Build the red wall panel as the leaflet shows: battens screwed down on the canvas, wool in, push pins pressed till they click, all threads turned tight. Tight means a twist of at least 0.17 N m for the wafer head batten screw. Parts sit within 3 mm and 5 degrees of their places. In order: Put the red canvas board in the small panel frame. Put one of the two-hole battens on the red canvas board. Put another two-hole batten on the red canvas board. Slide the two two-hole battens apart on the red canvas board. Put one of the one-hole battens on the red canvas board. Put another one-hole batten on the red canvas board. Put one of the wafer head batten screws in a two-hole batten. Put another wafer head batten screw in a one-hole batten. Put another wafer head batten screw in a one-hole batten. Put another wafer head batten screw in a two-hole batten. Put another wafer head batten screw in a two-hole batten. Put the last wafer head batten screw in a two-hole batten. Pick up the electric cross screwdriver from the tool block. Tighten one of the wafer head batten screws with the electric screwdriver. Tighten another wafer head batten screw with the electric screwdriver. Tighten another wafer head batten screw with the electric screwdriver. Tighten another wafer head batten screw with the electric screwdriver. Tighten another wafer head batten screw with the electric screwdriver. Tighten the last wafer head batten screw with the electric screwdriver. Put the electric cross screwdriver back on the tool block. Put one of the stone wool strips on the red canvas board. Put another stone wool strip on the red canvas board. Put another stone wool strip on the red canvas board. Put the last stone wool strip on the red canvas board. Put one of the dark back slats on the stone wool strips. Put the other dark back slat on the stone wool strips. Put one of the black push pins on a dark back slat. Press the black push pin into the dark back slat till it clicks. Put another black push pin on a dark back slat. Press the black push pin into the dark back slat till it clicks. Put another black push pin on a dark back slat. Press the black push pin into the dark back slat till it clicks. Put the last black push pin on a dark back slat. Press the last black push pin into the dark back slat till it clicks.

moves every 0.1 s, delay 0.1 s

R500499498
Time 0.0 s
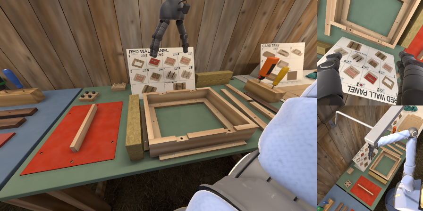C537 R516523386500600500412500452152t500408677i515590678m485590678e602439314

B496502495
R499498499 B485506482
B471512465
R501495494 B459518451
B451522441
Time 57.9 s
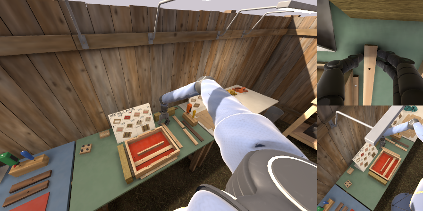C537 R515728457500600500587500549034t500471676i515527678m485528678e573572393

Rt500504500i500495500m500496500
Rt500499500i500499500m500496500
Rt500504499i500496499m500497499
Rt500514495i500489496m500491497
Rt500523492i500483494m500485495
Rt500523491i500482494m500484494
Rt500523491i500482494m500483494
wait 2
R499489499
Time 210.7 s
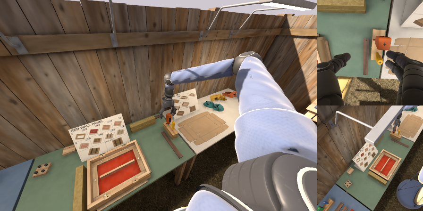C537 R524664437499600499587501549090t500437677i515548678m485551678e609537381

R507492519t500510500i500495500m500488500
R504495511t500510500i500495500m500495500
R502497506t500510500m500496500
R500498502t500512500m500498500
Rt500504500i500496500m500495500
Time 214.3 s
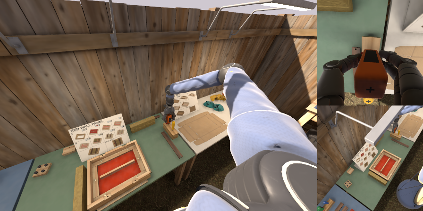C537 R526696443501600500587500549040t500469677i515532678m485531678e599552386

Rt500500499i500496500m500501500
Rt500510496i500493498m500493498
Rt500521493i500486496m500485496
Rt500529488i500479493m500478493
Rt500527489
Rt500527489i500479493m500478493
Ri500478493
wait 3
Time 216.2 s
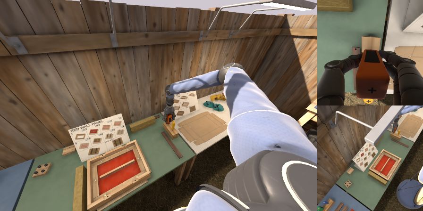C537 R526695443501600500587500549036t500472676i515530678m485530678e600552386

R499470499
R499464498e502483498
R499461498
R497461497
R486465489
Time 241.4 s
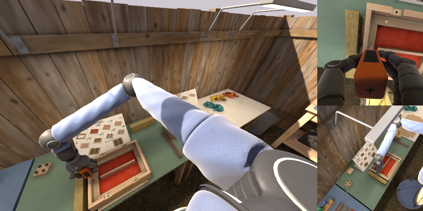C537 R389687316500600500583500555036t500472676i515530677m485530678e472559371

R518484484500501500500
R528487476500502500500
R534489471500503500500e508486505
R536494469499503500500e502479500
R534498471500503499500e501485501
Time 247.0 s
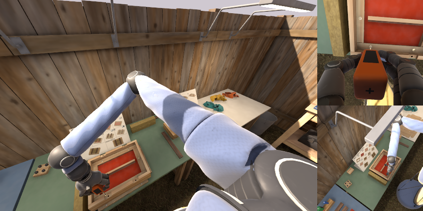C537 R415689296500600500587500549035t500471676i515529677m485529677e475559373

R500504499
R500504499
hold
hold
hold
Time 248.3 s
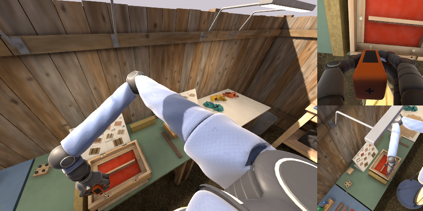C537 R415689296500600500586500551035t500471676i515529677m485530677e475559373

R500504499499500500500
R500504499499497500500
R501503499500496500500
R501502499500497500500
R500498499
R500494499
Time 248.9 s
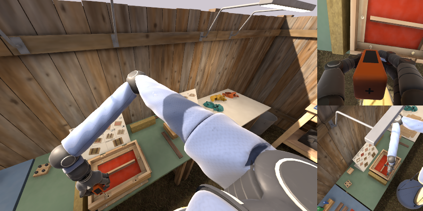C537 R415689296500600500583501556036t500471676i515529677m485529677e475558374

R500487499
R503481500
R516482506
R531487513500501500500e529488516
R543491520500502500500e540489521
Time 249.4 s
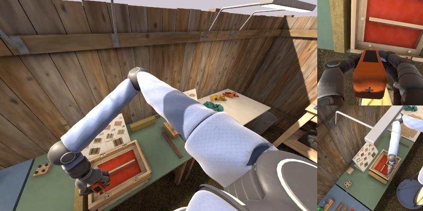C537 R420682299500600500583501555036t500471676i515529677m485529677e483552378

R547492524500502499500e546490523
R549494524500502499500e551494523
R549497523500502499500e553498521
R547499522500502499500e552498518
R543500521500502499500e551497516
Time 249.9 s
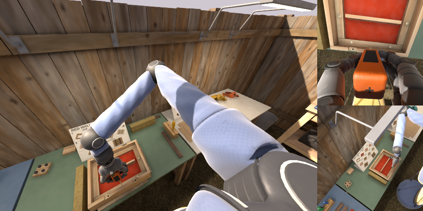C537 R445679311499600500585501552036t500471676i515529677m485529677e508548389

R538503517500502499500e546500513
R531502514500502500500e540502509
R523501511e531500506
R516501507e523501504
R510499504
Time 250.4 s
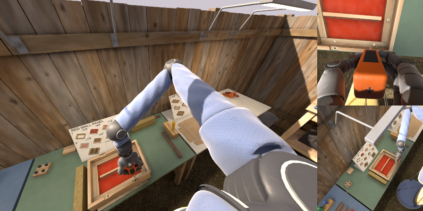C537 R461681320499600499587501550036t500471676i515529677m485529677e525549393

R507499502501501499500
hold
hold
hold
hold
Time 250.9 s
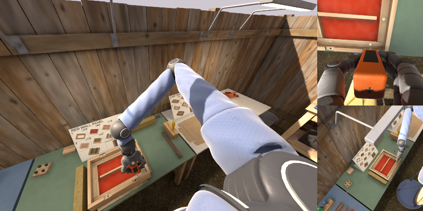C537 R464681321500600500587500549036t500471676i515529677m485529677e527549394

hold
hold
R499500499
R498501501
R497502501
R497502501
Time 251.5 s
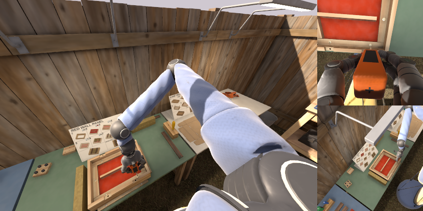C537 R463683322500600500587500549036t500471676i515529677m485529677e527549394

R498503501
R498503501
R498502500
R499502499
R499503499
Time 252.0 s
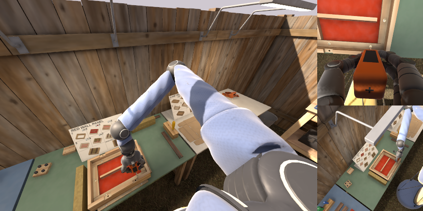C537 R463685323500600500587500549036t500471676i515529677m485529677e527551394

R500503499
R500502499
R500504498
R500505498
R500505499
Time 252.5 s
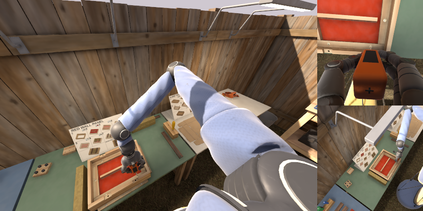C537 R462686323500600500587500549035t500471676i515529677m485529677e527552394

R500506499
hold
Rt500528489i500480494m500479494
R500506498
hold
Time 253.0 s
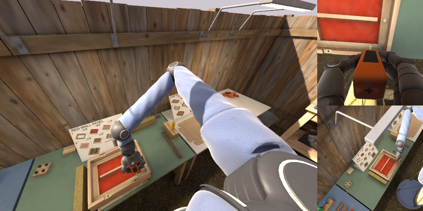C537 R462686323500600500587500549035t500471676i515529677m485529677e527553394

hold
R500506499
hold
hold
R501505498
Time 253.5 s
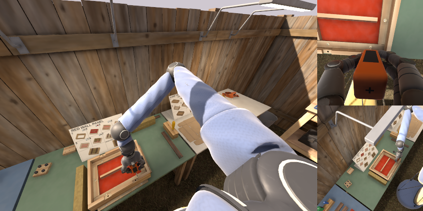C537 R462687323500600500587500549035t500472676i515529677m485530677e527553394

R500505498
R500505498
hold
hold
R500505498
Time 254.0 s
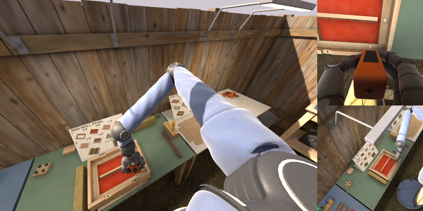C537 R462688323500600500587500549035t500472676i515529677m485530677e527554394

hold
hold
R500505499
hold
hold
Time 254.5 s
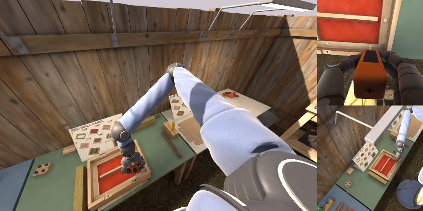C537 R462688323500600500587500549035t500472676i515529677m485530677e526554394

R500504498
R500505498
hold
hold
hold
hold
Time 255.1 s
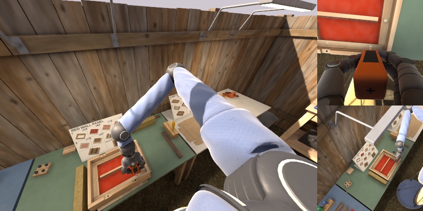C537 R462688323500600500586500551035t500472676i515529677m485530677e526554394

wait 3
R500504498500499500500
R500504498500497500500
R500503498500497500500
R500502499500497501500
R500498499
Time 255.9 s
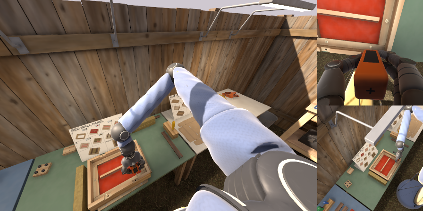C537 R462688323500600500583500555036t500472676i515530677m485530677e526554394

R500494498500499500500
R499487498
R499480502e509484501
R499480517500502500500e520482502
R498485533500503500500e530485503
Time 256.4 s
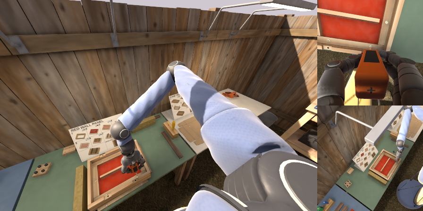C537 R463683324500600500583500556036t500472676i515530677m485530677e530548394

R497490545500503500500e534487503
R497494548500503500500e532492502
R496498543500503500500e527496502
R497502534500503500500e519501501
R497503524e513502501
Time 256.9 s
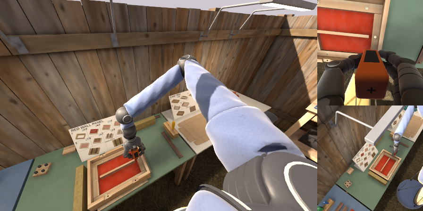C537 R460680346500600499586500551036t500472676i515530677m485530677e543544395

R498502517501502500500e511503501
R499500510e506503500
R499499506e507501501
R499498502e503500500
Re502501500
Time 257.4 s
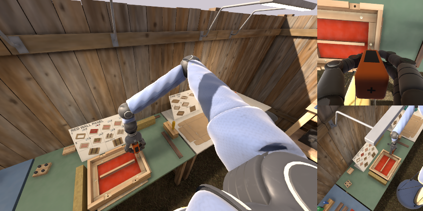C537 R460682354500600500587500549036t500472676i515530677m485530677e545545395

hold
hold
hold
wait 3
R500499499
R499501501
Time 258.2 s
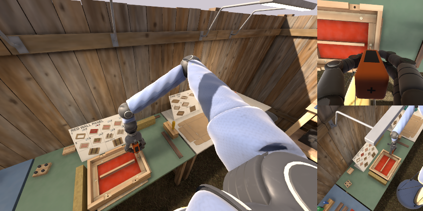C537 R460682355500600500587500549036t500472676i515530677m485530677e545545395

R499502502
R498503502
R498503502
R499503501
R500502500
